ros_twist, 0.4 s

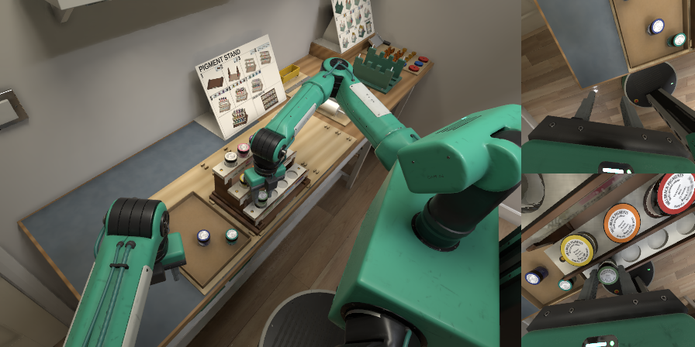R 434 -119 108, -1 0 -100, -52 -86 0, 37. L 474 258 219, 0 0 -100, -66 -75 0, 48. Camera 217 407 832, 27 -62 -74, -87 -48 8

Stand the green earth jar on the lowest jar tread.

right_twist: {linear: {x: 0.000, y: 0.003, z: -0.017}, angular: {x: 0.01, y: 0.00, z: 0.00}}
right_gripper: {position: 0.027}
left_twist: {linear: {x: 0.000, y: 0.000, z: 0.000}, angular: {x: 0.00, y: 0.00, z: 0.00}}
left_gripper: {position: 0.048}
